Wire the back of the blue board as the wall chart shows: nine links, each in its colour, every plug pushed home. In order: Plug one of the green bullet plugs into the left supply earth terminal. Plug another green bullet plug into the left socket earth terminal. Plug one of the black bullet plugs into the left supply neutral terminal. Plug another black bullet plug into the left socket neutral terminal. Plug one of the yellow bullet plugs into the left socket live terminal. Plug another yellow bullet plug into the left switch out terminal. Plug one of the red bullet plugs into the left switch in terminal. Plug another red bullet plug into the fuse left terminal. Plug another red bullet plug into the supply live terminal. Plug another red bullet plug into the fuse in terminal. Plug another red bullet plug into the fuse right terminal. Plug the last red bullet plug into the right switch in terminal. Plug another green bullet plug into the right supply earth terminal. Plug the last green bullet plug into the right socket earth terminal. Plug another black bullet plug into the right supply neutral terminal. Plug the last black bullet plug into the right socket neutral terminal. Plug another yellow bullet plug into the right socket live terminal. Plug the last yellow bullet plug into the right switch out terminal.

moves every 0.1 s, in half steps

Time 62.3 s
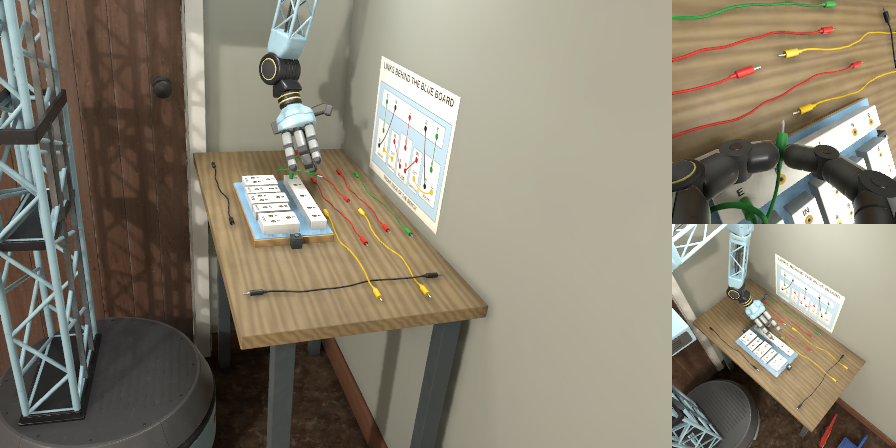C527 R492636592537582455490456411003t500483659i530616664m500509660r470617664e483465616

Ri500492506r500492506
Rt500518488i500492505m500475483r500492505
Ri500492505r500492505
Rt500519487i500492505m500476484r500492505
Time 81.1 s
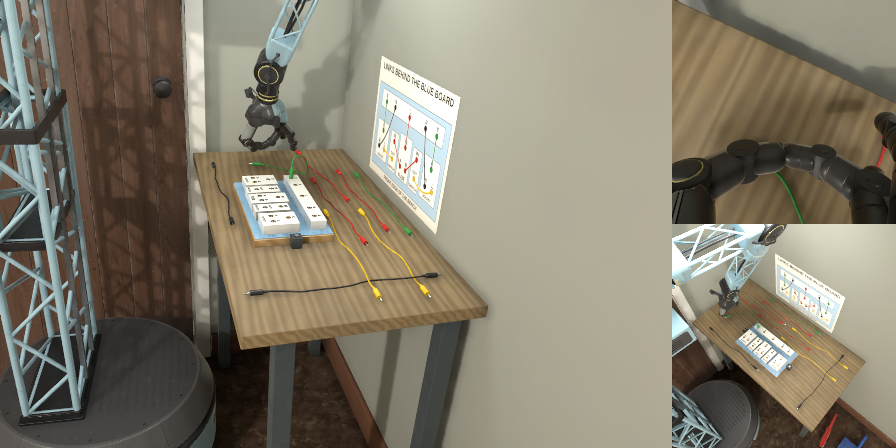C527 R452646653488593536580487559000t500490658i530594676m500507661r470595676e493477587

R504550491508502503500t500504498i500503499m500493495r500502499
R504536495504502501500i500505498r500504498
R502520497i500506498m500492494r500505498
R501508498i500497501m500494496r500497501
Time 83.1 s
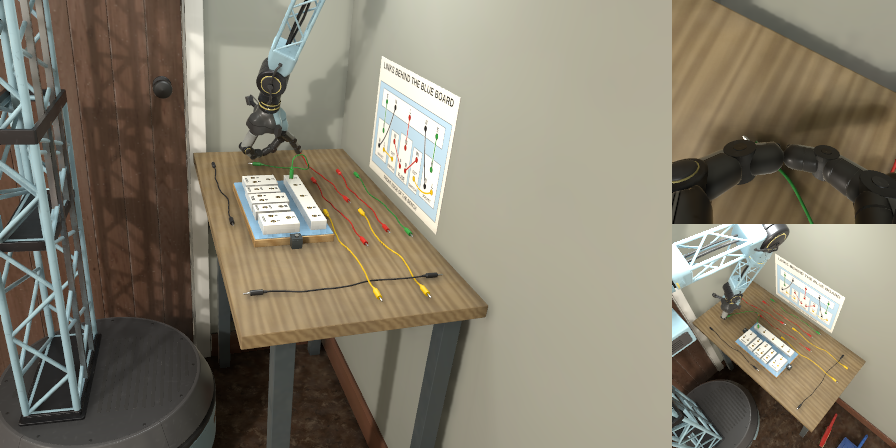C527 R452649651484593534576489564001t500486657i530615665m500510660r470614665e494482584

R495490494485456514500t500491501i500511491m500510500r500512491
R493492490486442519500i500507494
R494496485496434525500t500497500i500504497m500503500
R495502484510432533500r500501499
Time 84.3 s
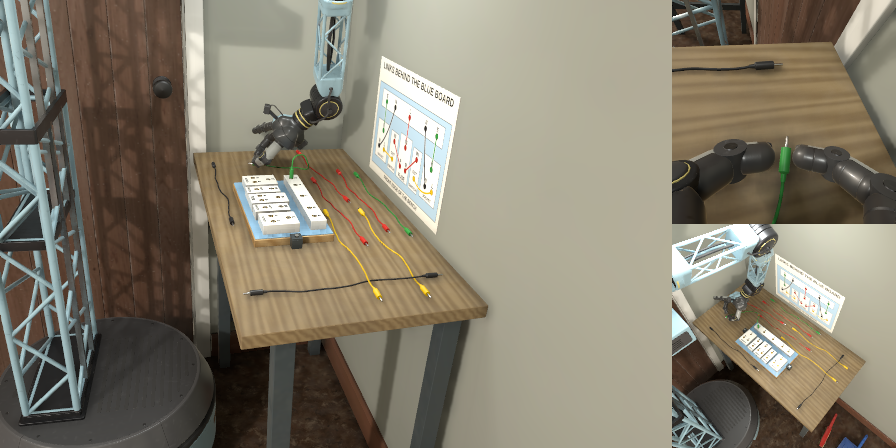C527 R448650646429570508497486599015t500480657i530625657m500518660r470623658e490495595

R500500500
R501502498500502500500
R504504501500504500500
R505508504500506500500
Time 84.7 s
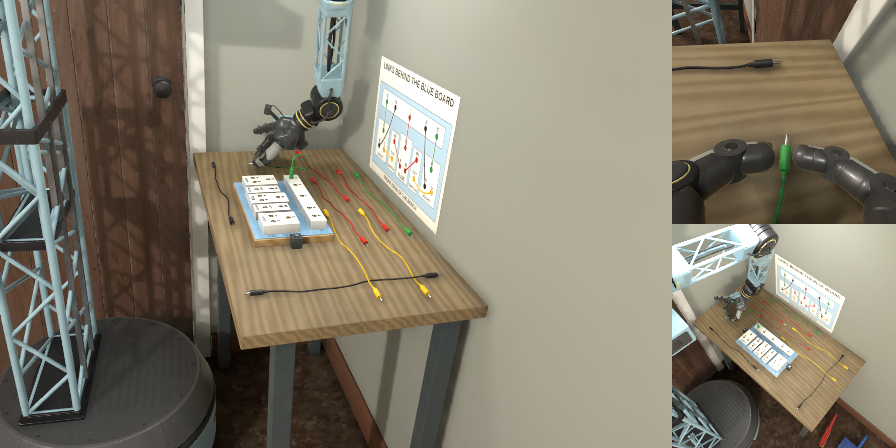C527 R448651646429570509499486599015t500480657i530625657m500518660r470623659e490496595

R504510505500508500500
R504508505500508500500
R505508504500506500500
R503510502500504500500
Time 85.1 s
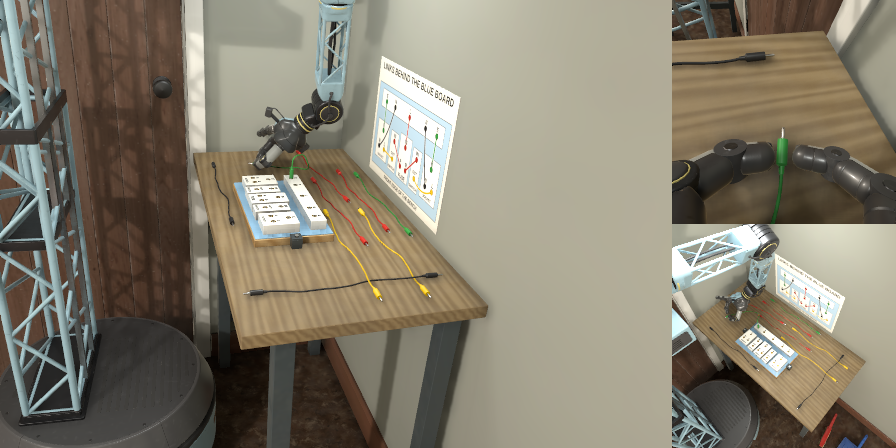C527 R449653647429570512504487599014t500480657i530625657m500518660r470623659e490498593

R500510500
R500510500
R500510500
R500510500
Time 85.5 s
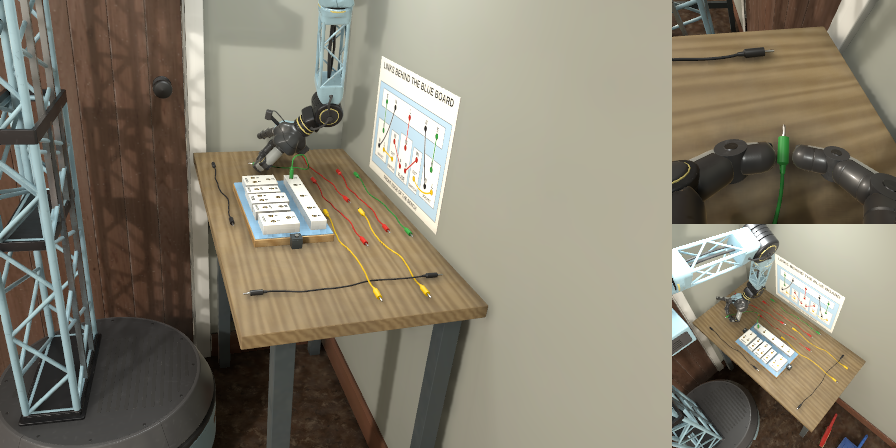C527 R449655647429570513505487599014t500480657i530625657m500518660r470623658e489500593

R500500500t500500501
R502498501t500500502
Rr500502498
hold
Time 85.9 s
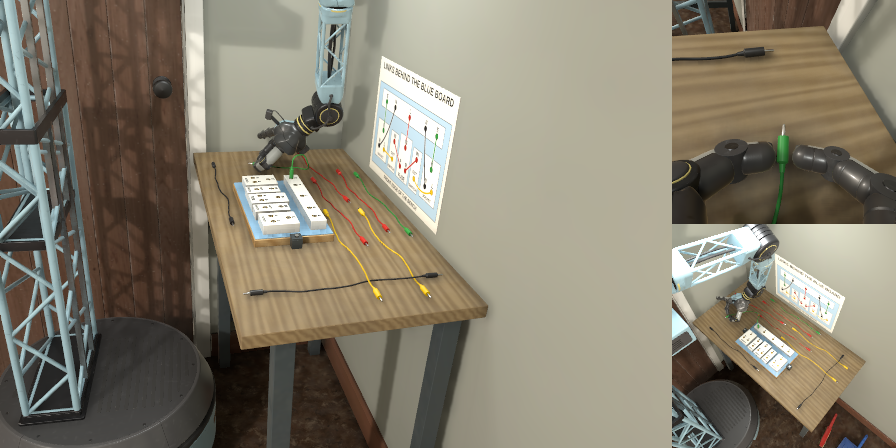C527 R450655647430570513505487599014t500481658i530625657m500518660r470623659e489499593

hold
hold
Rt500503500m500497500r500502498
Rt500505500m500495500
hold
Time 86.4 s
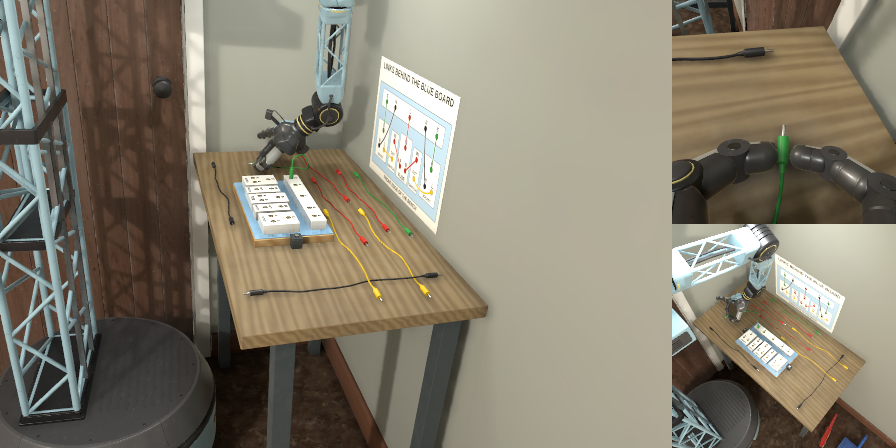C527 R450655647429570513505487599008t500483658i530625657m500514660r470622659e489499593

Rt500504500m500495500
Rt500504500m500495500
Rm500495500
Rt500501499i500499501m500496498r500502498
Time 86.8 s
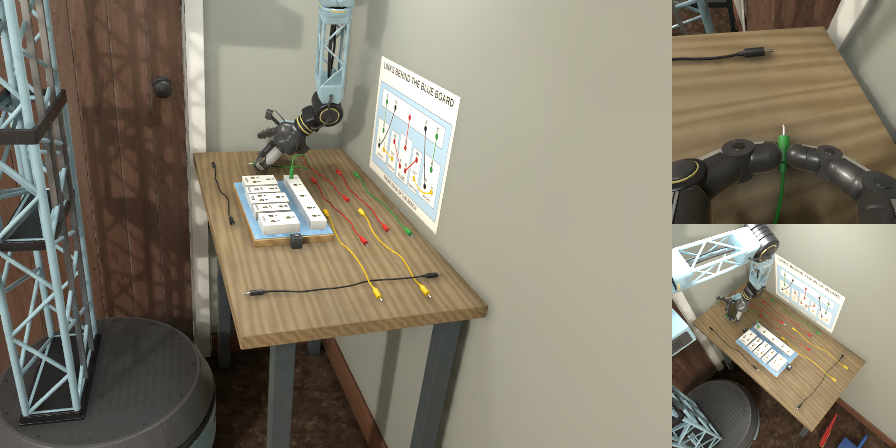C527 R450655647429570513505487599003t500486659i530625657m500512661r470622659e489499593

Rt500506495i500496503m500487492r500499501
Rt500512491i500493506m500479485r500496504
Rt500514490i500493506m500477483r500492506
Rt500515490i500492506m500476483r500491507
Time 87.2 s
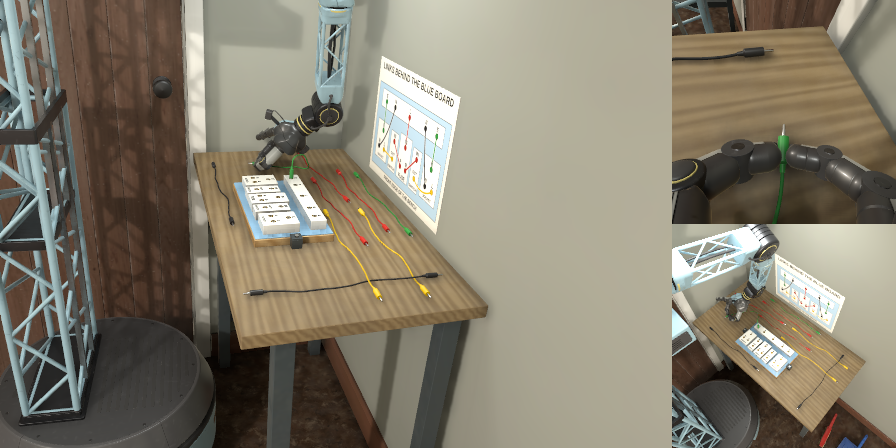C527 R450655647430570513505486599003t500485658i530619662m500512661r470619662e489499593

Ri500492506m500475483
Ri500492506r500492506
Ri500492505
R498500499i500492505r500492506
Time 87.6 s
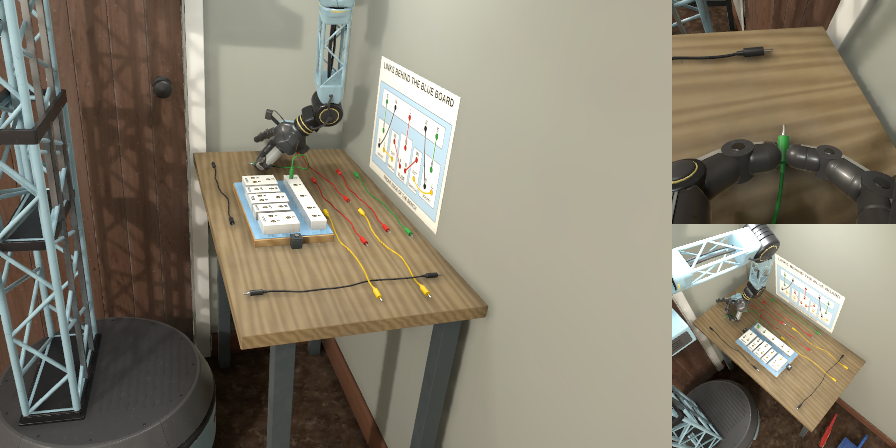C527 R450654647430570514505485599003t500485658i530610668m500512661r470617664e490499592

R498496499i500493504
R501488498i500492504r500492506
R504478498r500492506
R508468499i500494503r500495503
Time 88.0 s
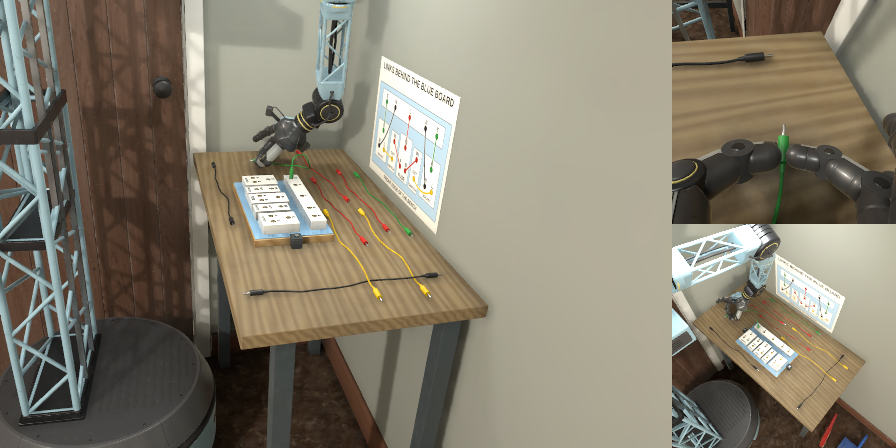C527 R450651647430570513505486599003t500485658i530600674m500512661r470609670e490497592

R516462499t500513492i500494503m500479486r500497502
R516468499t500510494i500493503m500484490r500498501
Rt500507496m500488493r500502499
hold
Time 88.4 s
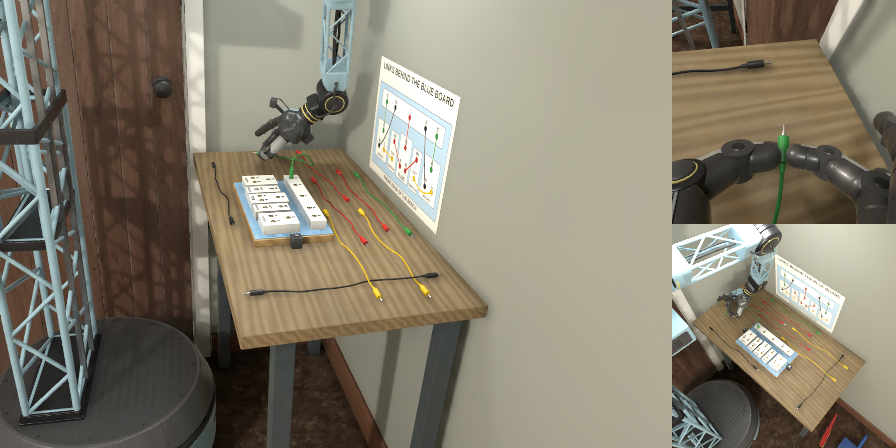C527 R453646647430570513505487599003t500485658i530593677m500512661r470603673e491491592

Ri500499500r500504497
hold
R500496497501500498500i500501499r500503498
R502482491506494489500
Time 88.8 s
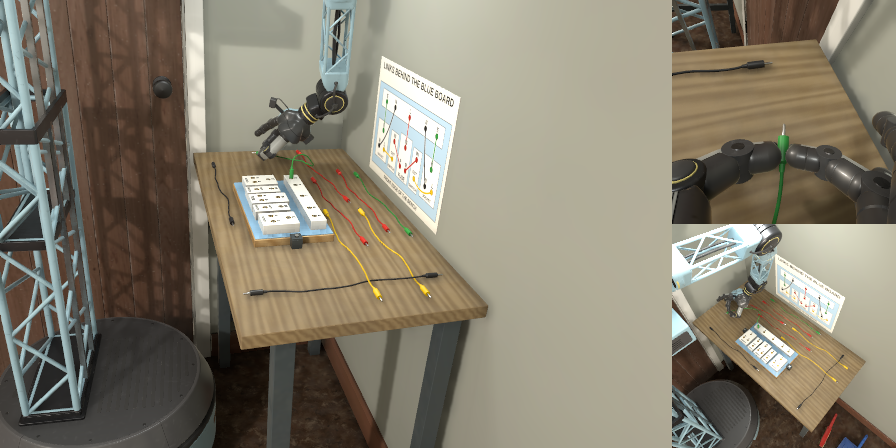C527 R452646646430571513504486599003t500485658i530593677m500512661r470603674e491491591

R503466480508488479500
R504448468515484466500t500508495i500501500m500486492e513402470
R504436458521480458500i500501500e510384457
R507434450526476455500t500511493m500483489e504382455
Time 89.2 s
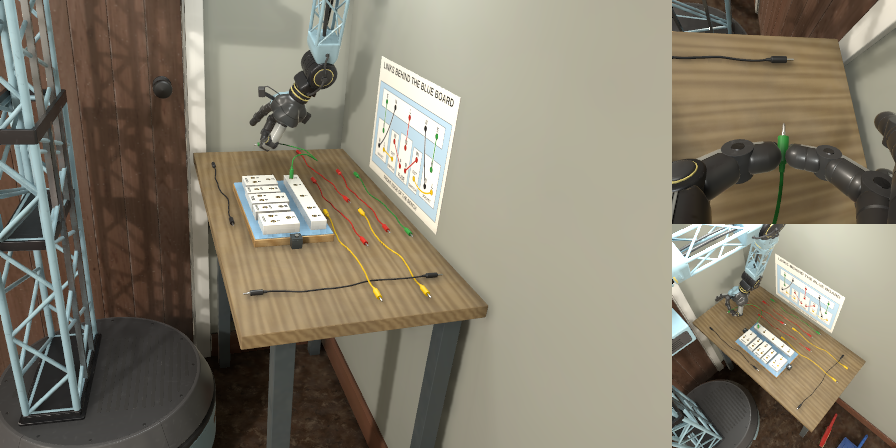C527 R454634639449585516486474595003t500485658i530594676m500511661r470605672e493471586

R508442443530476453500t500510494e498394449
R506448439533476450500m500484490e496414439
R506458435533476450500i500499501m500485490
R506468435533476450500t500511493m500483489
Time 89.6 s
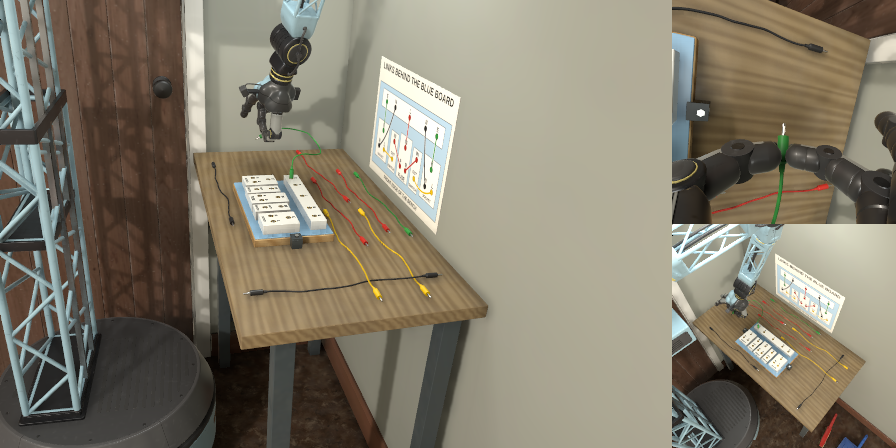C527 R456624626478592531457462582003t500485658i530594676m500511661r470605672e493452573

R508476436533476450500t500513492m500480487e502488421
R509482434530478447500t500514491i500500499m500478485e504512408
R508490429524480445500t500516490i500501499m500476483e504538398
R508498429522482444500e504558395
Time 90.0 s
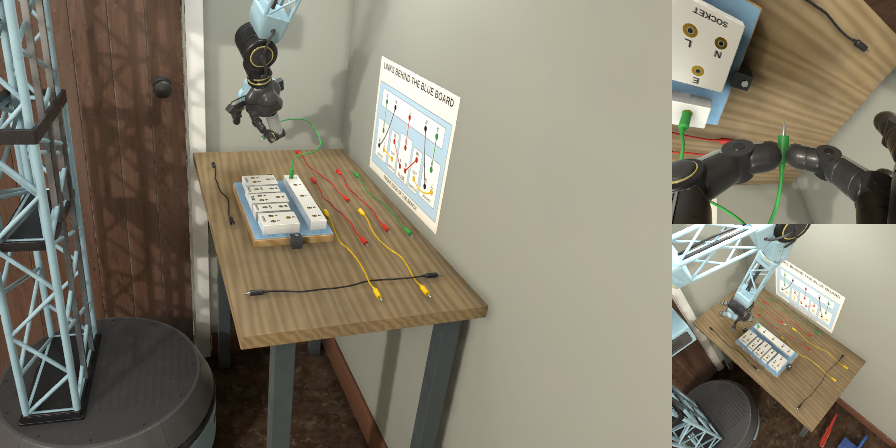C527 R459620613507587549431469565003t500486659i530594676m500511661r470605672e493453555

R509506432519484442500i500501500e501580396
R509512432517486440500
R510530433516488445500
R508562439514490455500
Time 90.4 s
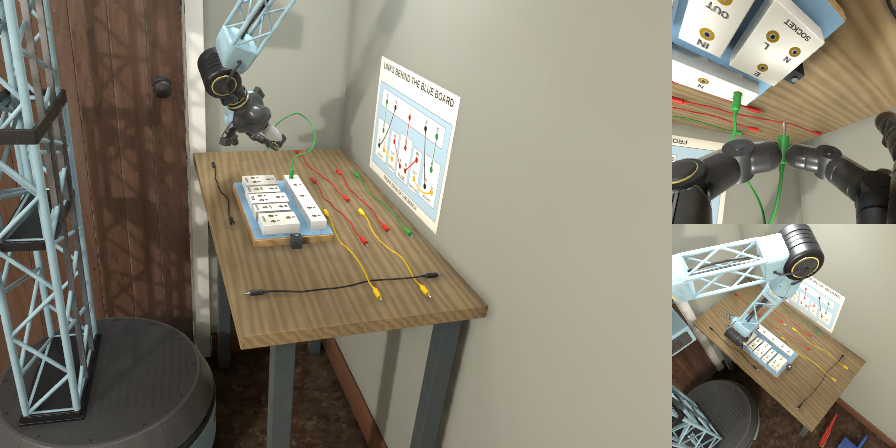C527 R461622601532574560417490555003t500486659i530595676m500511661r470605672e493471535

R507580450511492468500
R503570472505496484500e485592464
R500548490
R498524499
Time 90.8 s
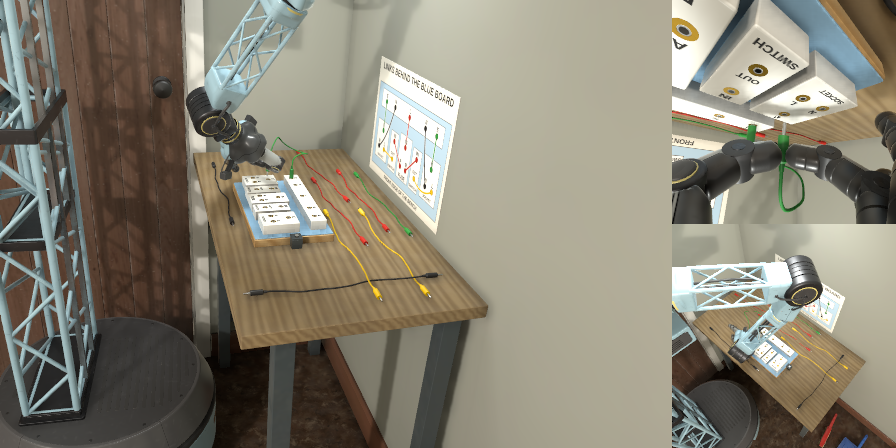C527 R462635594540565565415500552003t500486659i530595676m500511661r470605672e490490527

Rt500515490m500477484
Rt500511492i500498501m500481488r500501499
Rt500508494i500496502m500487492
Rt500507495i500498501m500488493
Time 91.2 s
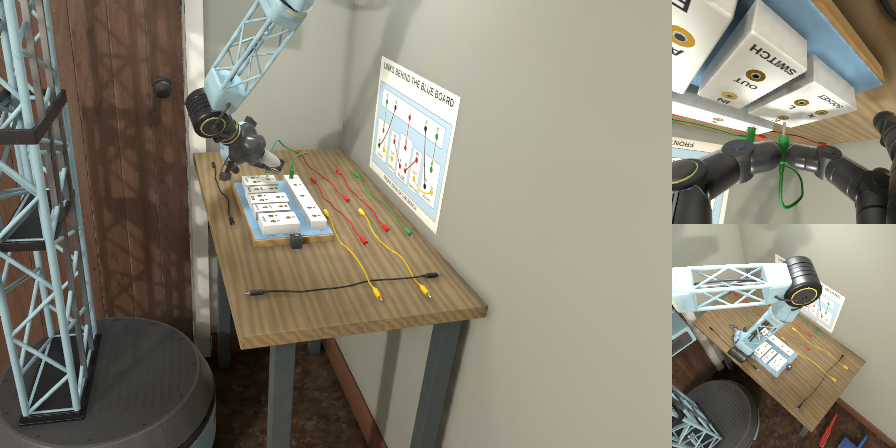C527 R462636594540566564415500552003t500485659i530592677m500511661r470602674e490491527

Rr500504497
Ri500502499
hold
R503502500504500498500
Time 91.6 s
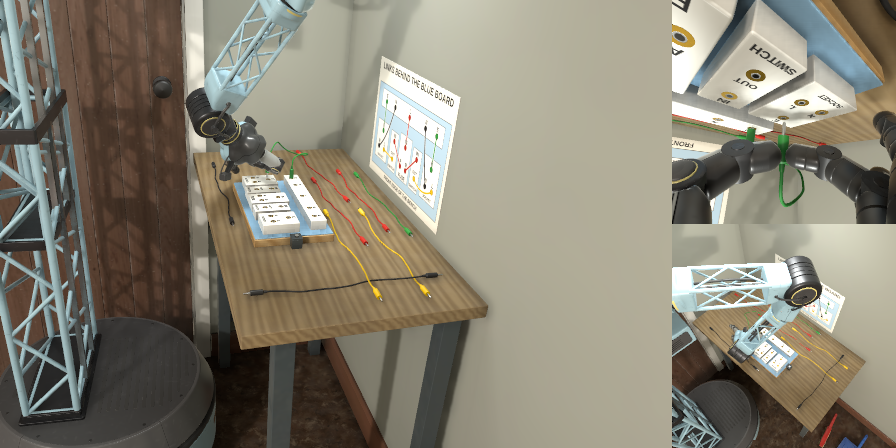C527 R462636594540566564415500552003t500485659i530593677m500511661r470601675e490491527

R503506500509500494500
R501508498509500494500
R500506500
R500506500
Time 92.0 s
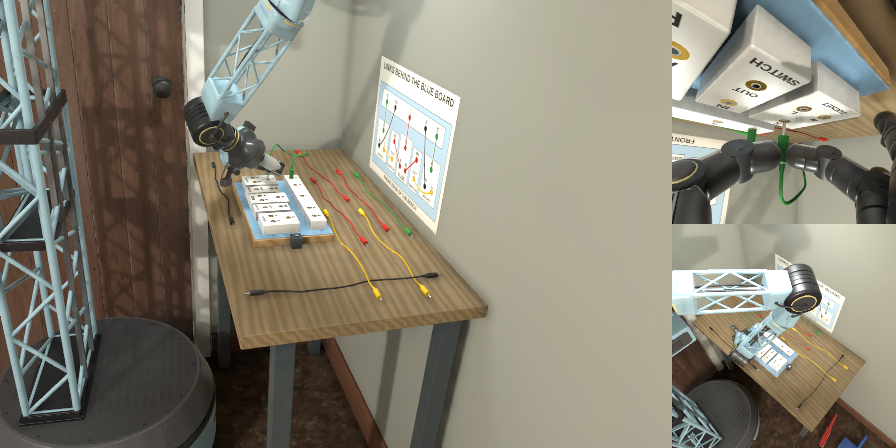C527 R463638594541561567415500552003t500485659i530594677m500511661r470601675e488495524

R500508500
R500510500
R500510500t500509495m500487492r500507496
R500510500
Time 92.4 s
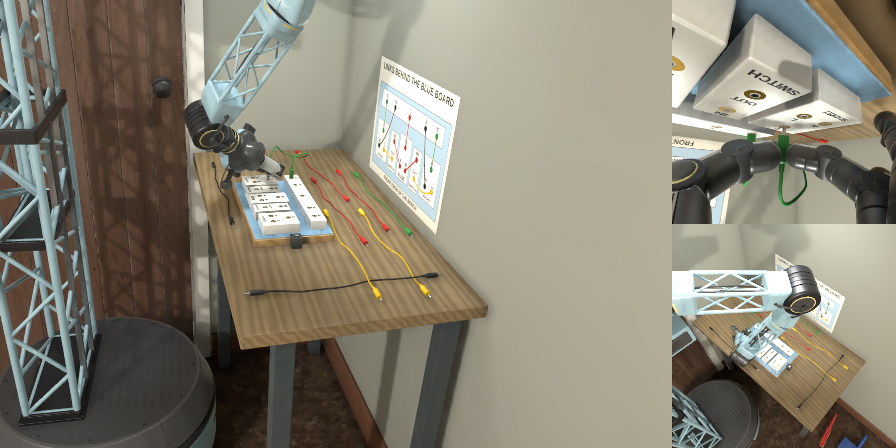C527 R463639594542561568415500552003t500485659i530594677m500511661r470601674e488497524

R498510499500500500500t500510494m500484491
Rt500512492m500482489
R500504500t500513491m500480487
Rt500515490m500478485
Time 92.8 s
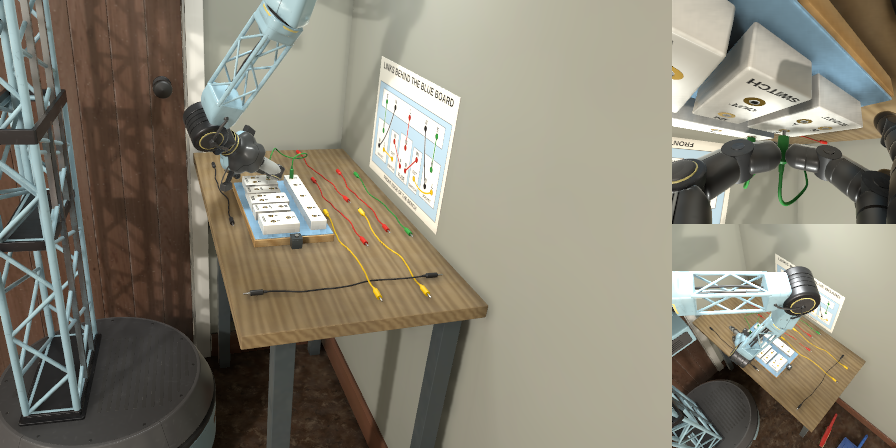C527 R463640594542561568415500552003t500485659i530594677m500511660r470607671e488498524

Rt500516489m500476484
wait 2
R500502500t500513491m500480487
Rt500505497m500492496r500501500
Rt500499500m500500501
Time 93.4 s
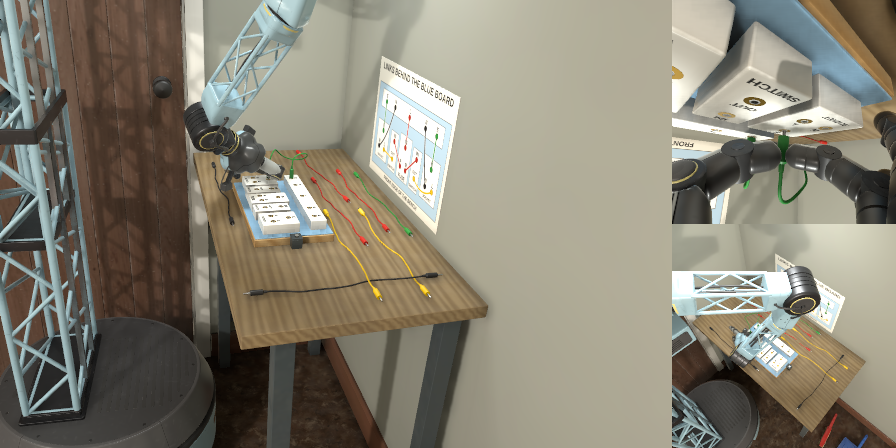C527 R463640594542561568415500552003t500485659i530594677m500511660r470607671e488498524

R500500500496500502500m500501500
R502492501482500511500t500499500
R504484505466502522500t500498500m500502499r500499501
R504480508460502527500t500496500m500503500r500498502e533390600
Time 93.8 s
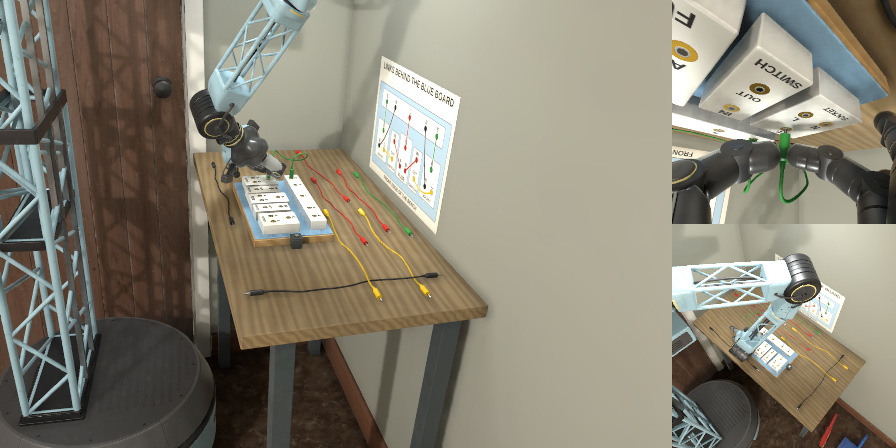C527 R463639594537572559415500553005t500484659i530594677m500513661r470607671e492488533

R501480508460500527500t500495500i500509496m500506500r500505497
R499480504465500524500i500519490m500504500r500510493e515406606
R499488504478502516500t500498499i500520489r500509493e506442565
Ri500516489r500508494
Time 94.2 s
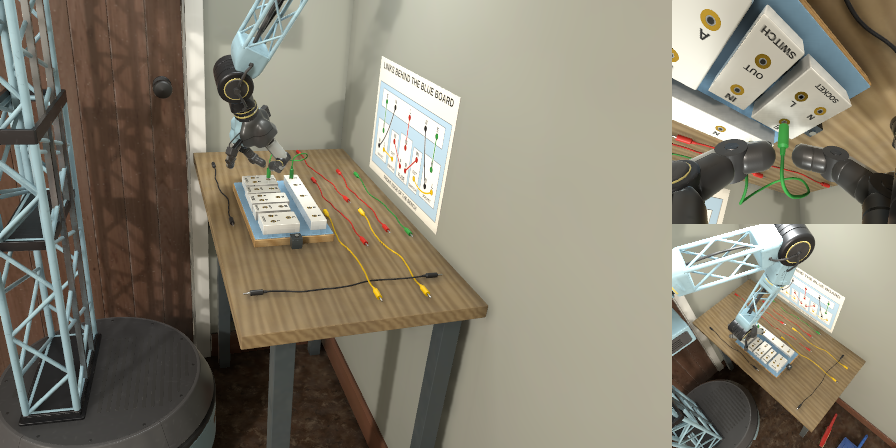C527 R463636595524588540415499553014t500480659i530610669m500517661r470614666e495471551

R501498498497500500500i500511492r500508494
R501498498i500505496r500509492
hold
Ri500505496r500505496
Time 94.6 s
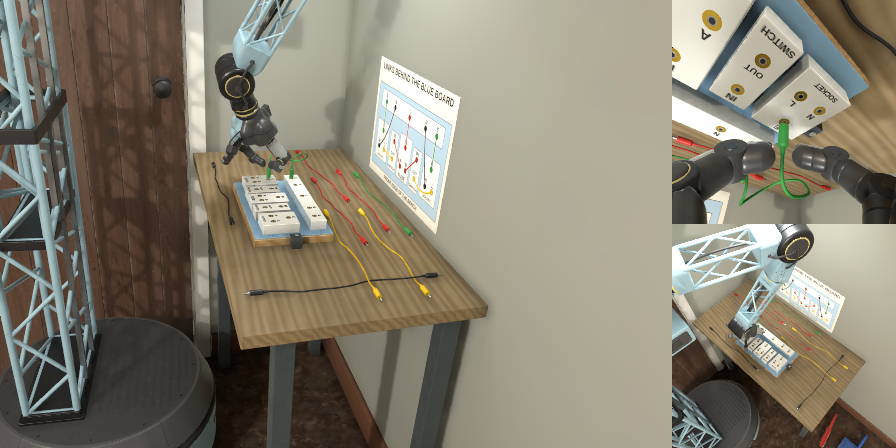C527 R463636595524589539415499553014t500480658i530619662m500517660r470620661e495470552

Rt500501500i500506495m500499499
Rt500504500m500495499
R500502500t500505500m500495500
Rm500495500
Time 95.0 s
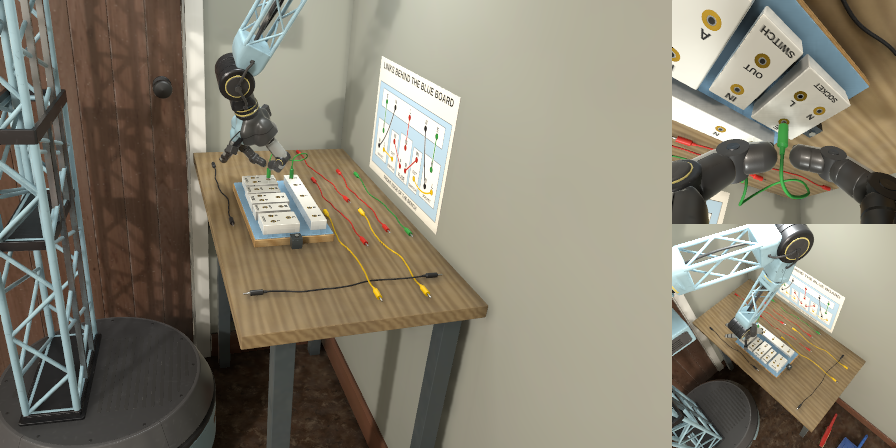C527 R463636595524589539415499553008t500483658i530624658m500514660r470622659e495470552

Rt500504500m500495500
Rt500504500m500495500
Rm500495500
R498502499t500504500
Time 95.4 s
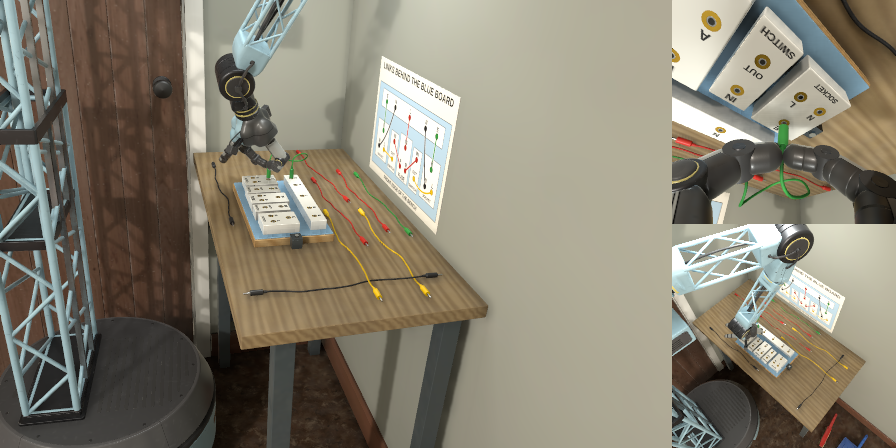C527 R463636594524589539415499553000t500487658i530625657m500509660r470623659e495470552

R498508499t500504500
R500512500t500503498i500499501m500493496r500501499
R500514500t500507494i500496504m500485490r500498502
R500518500t500505496i500494505m500489493r500496503
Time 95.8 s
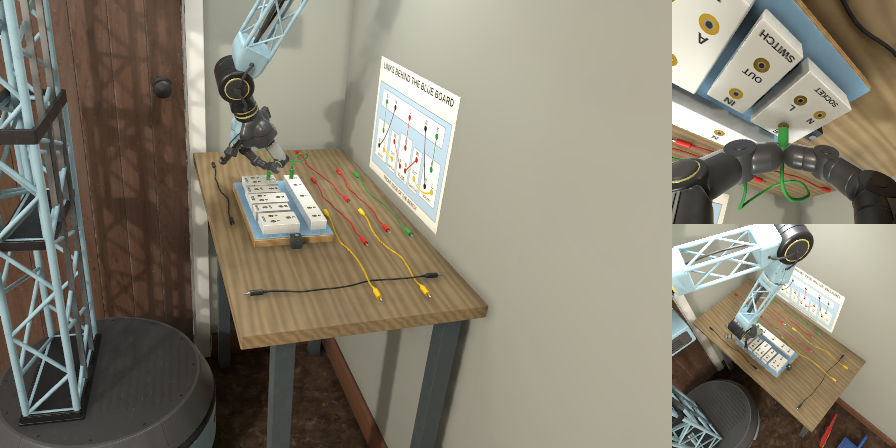C527 R463637594524589539415500553000t500487658i530624658m500509660r470622660e495472552

R502520501t500503498m500493497r500496503
R502518501t500503499m500495498r500499501
R500512500499500502500i500497502
hold
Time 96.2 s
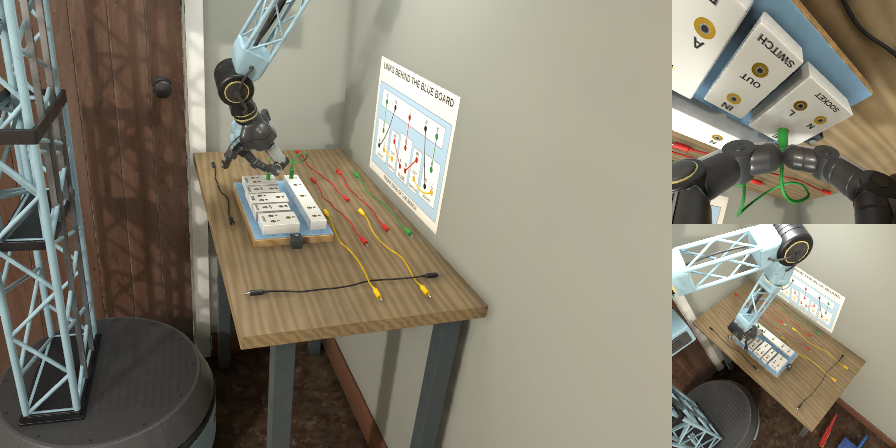C527 R462639594524589539415500553000t500487657i530618663m500509659r470617664e495473553

hold
R502506501t500502500m500496499
R500498497t500501500i500501499m500499500r500499501
R492480487t500499500m500501500
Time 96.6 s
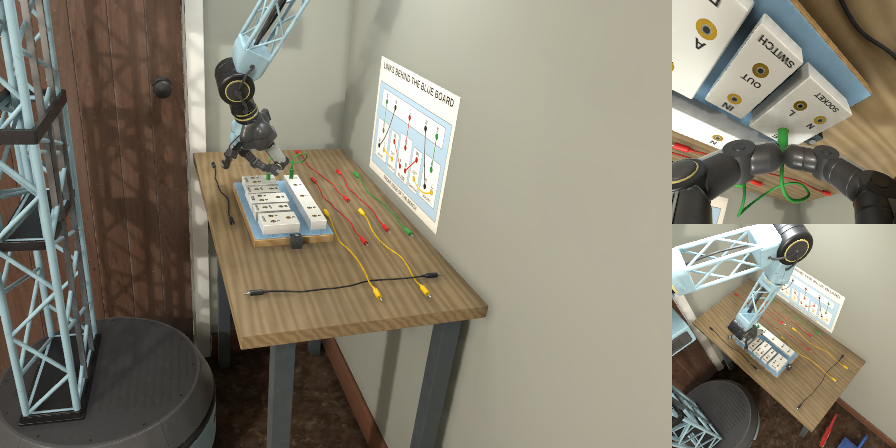C527 R462638594523589539415499553000t500487657i530616664m500509660r470618663e495473553

R481458468e495466466
R462438441t500496500i500503498m500505500r500502498e492450444
R450426423496504502500t500494501i500505496m500507501r500504496e486442445
R458414443487516508500i500506495m500507501r500506495e487416500
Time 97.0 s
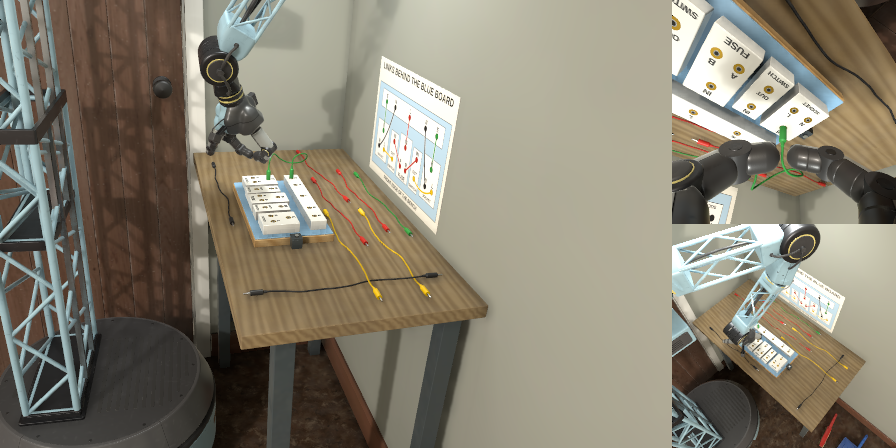C527 R454624581524590536417500556008t500483657i530620661m500514660r470620661e494463544

R468408473476528512500i500505496e488390569
R477420498470532517500r500503497e483386612
R484444511470532520500r500501499
R492462517472534521500r500501499
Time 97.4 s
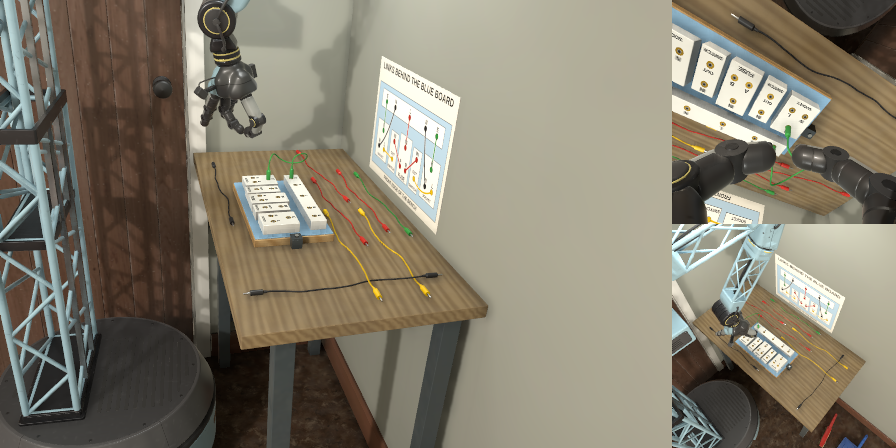C527 R450609580517598512431503573013t500481658i530624657m500517660r470621660e490440562

R494470518473534522500r500504496
R494478521476530522500r500504496
R494484521479526522500
R497488518480526523500r500504496e456460605
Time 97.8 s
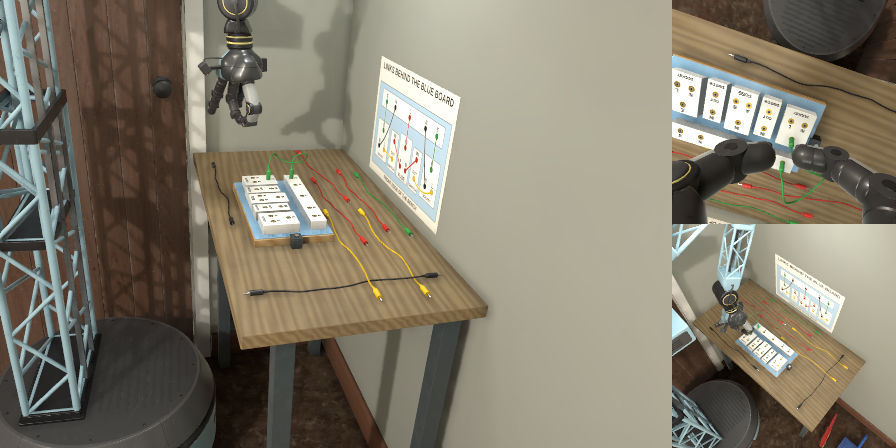C527 R448605582503600494447507585014t500480658i530624657m500517660r470622660e483426587

R495490516480528523500e455468606
R496492519482528524500
R496494519485526524500
R498494519486526525500
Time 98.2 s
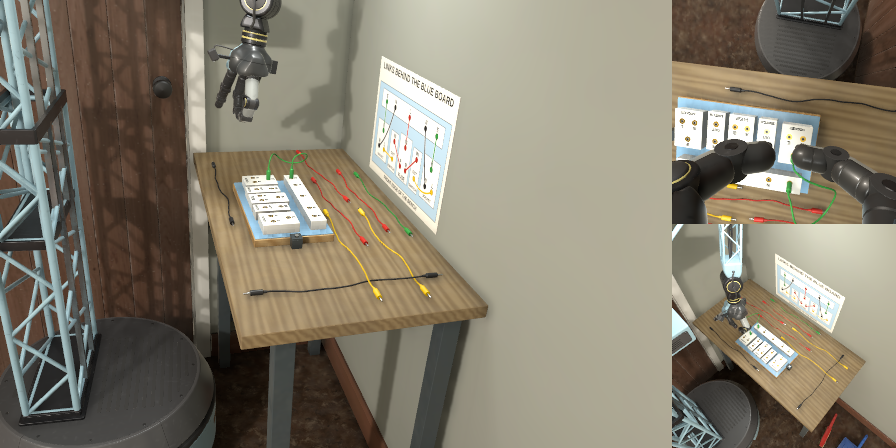C527 R447604585484597484464510593014t500480658i530624657m500517660r470622660e474422607

R498494519486528525500e443514620
R496496522487532528500e449528612
R494498525489534532500e463542590
R493498522489536534500
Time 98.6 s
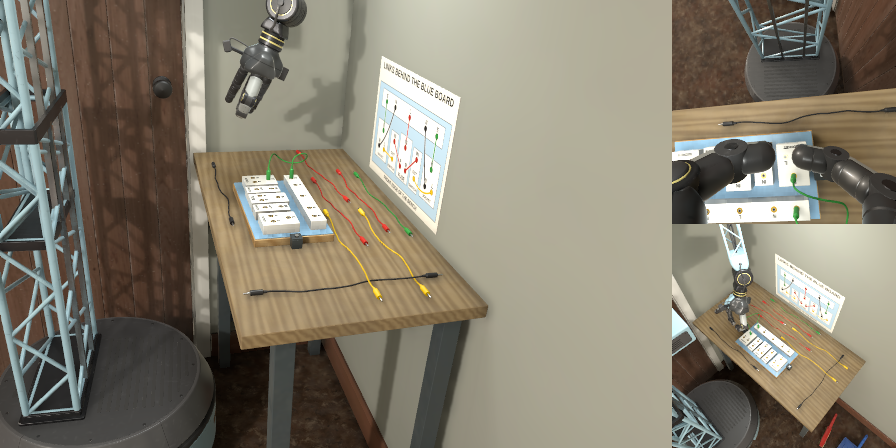C527 R445602590459590482485513598014t500480658i530624657m500517660r470622660e464427628

R491498526491546538500
R486498532492556544500
R478500543498568543500i500500499e558558453
R464502565503580532500e565542424
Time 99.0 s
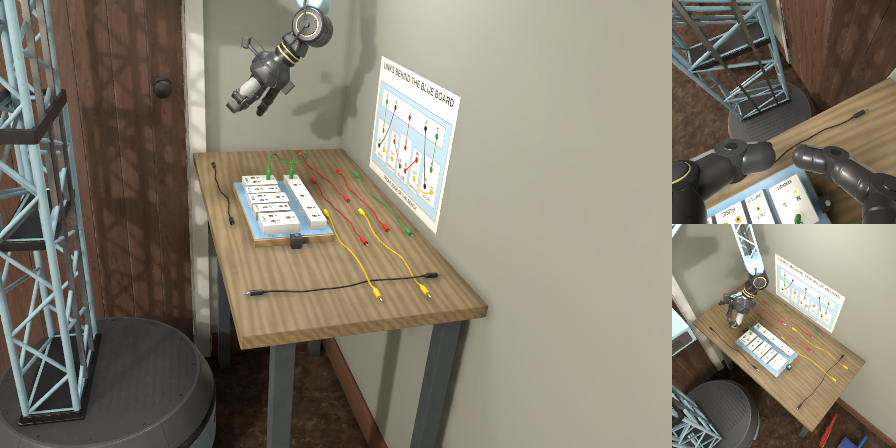C527 R440601599432573503524518595014t500480658i530624658m500517660r470622660e470438628

R455504576507580518500i500501499e558516413
R455504574506566502500e540492423
R456504569506552489500e528480429
R459506564504546485500e528484426
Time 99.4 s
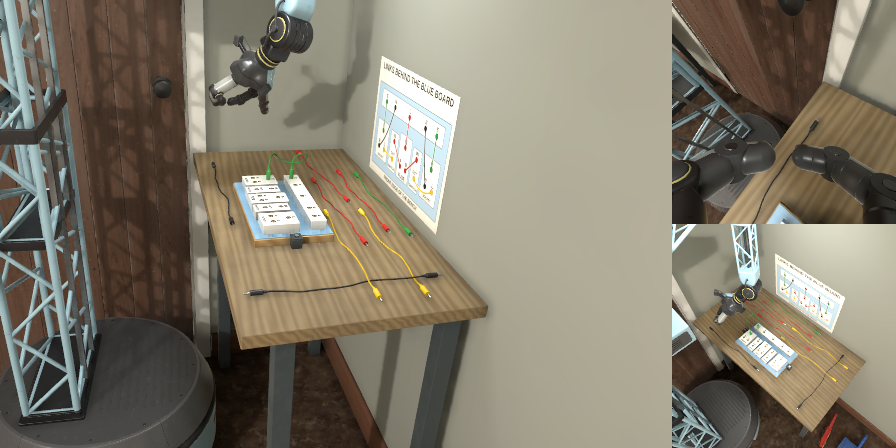C527 R431603616441573535564515576014t500480658i530625656m500517660r470622660e478438613

R463516552508542489500e540514413
R468524546514540491500e548542409
R470532543519538492500e549568414
R472548541517534490500e542596437
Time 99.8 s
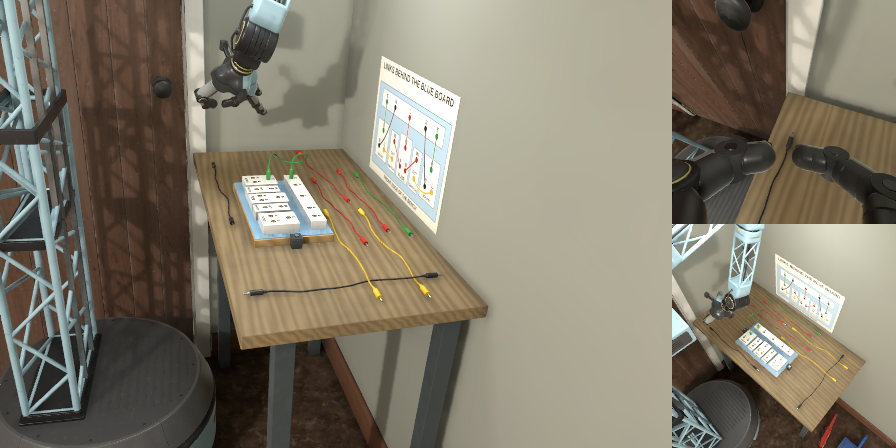C527 R424608627459572556583504556014t500480658i530625657m500517660r470622660e487446597

R470564540517532490500e530620480
R475576536516530489500e511636526
R481592528510524487500
R483604522505520486500
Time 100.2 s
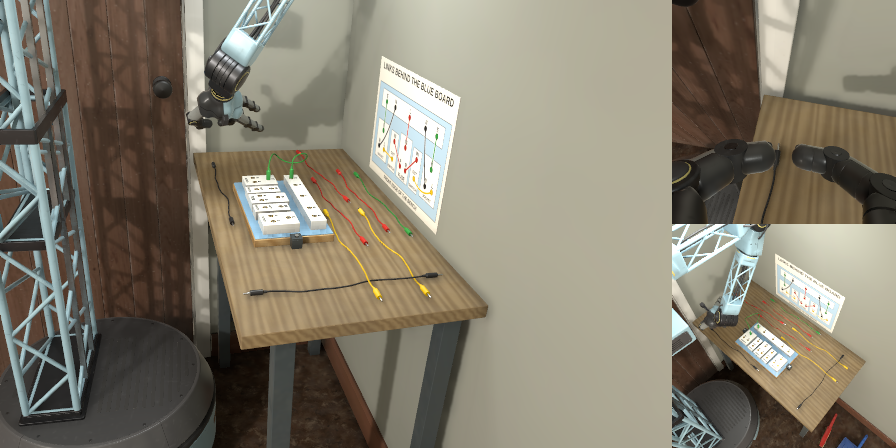C527 R420626634476569569592493539014t500480658i530625657m500517660r470622660e490472599

R484610518502516487500
R486612515500514490500
R489594512499510492500
R494566505
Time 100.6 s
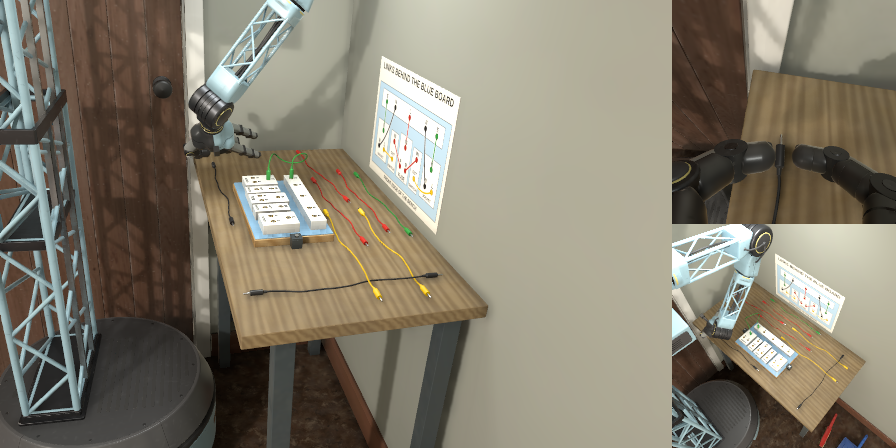C527 R418647637486569571594487531014t500480658i530625657m500517660r470622660e487498601

R497534500
hold
hold
hold
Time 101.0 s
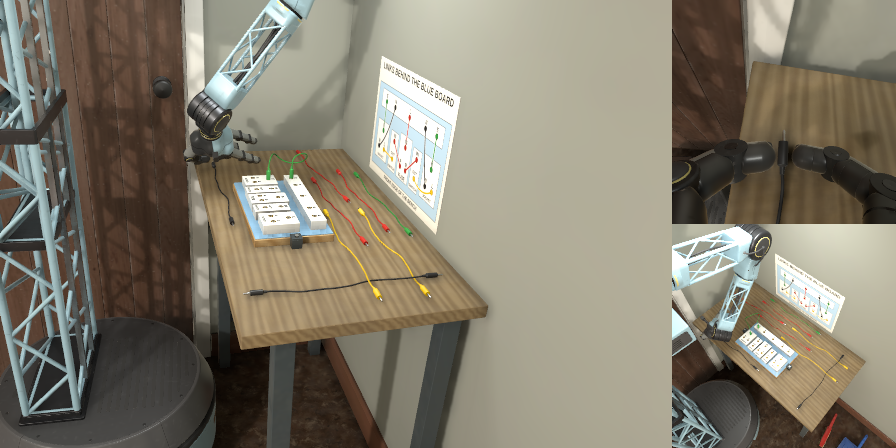C527 R418650637487570571594487531014t500480658i530625657m500517660r470622660e486503602

hold
R500504500
R502508501
R502510501
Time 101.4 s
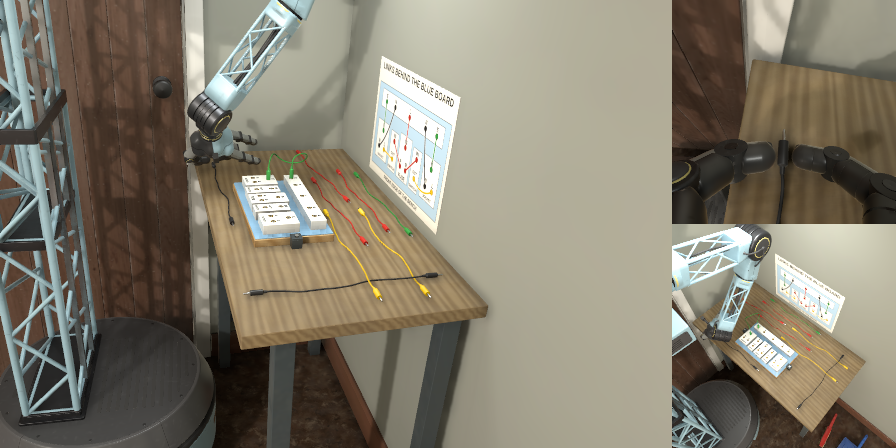C527 R418651637487570571594487531014t500480658i530625657m500517660r470622660e486503602

R502510501
R502510501
R502510501
R500510500
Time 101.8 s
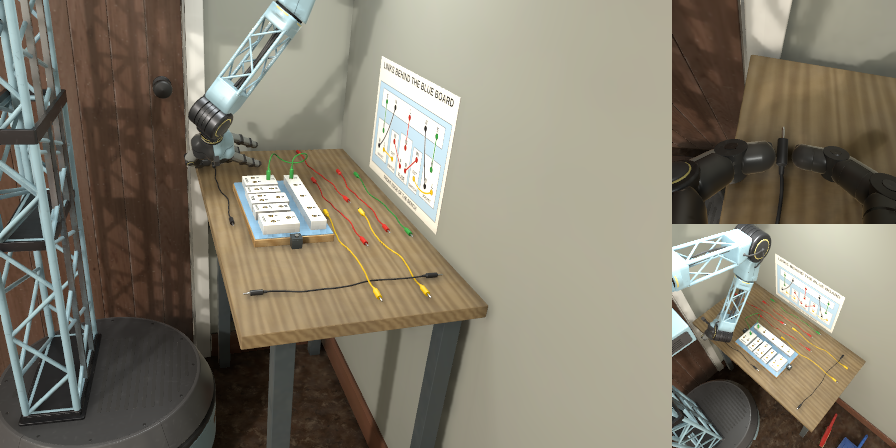C527 R419653638487570571594487531014t500480658i530625657m500517660r470622660e486505602

R498510499
R498510499
R500500500
Rr500505495
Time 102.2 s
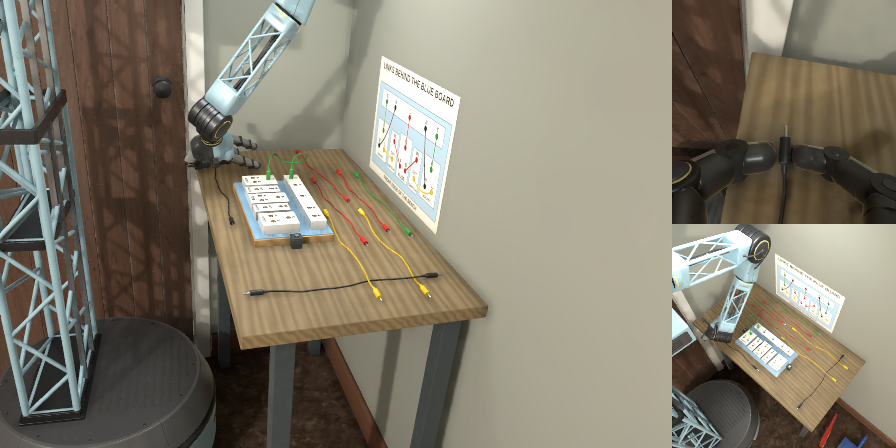C527 R418654638487570570594487531013t500481657i530625657m500517660r470622660e485506602

Rr500505496
hold
Rr500503498
hold
Rr500499501
